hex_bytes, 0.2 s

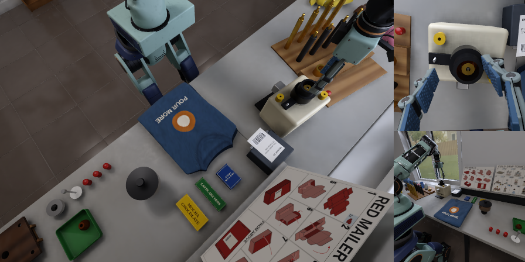R 365 505 361, 0 100 -1, -58 -1 -82, 75. Base. Camera 759, -4 93 36, 100 4 0

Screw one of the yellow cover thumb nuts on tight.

9487118748128087ECBE8800800800
